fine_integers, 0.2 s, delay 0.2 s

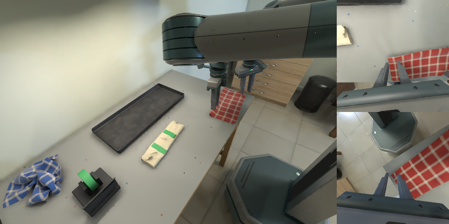R 398 -130 815, -11 -12 -99, 64 75 -16, 32. L 473 123 845, -8 0 -100, 13 -99 -1, 29. Base. Camera 252 743 1378, 48 -56 -67, -79 -62 -5
39821,-12980,81501,-10692,-28832,2388,3165,47263,12347,84489,-31228,-2003,1322,2898,0,0,0

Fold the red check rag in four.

39096,-6115,84702,-7291,-30722,1119,2965,47261,12298,83877,-31232,-2009,1320,2898,-2,-11,-3
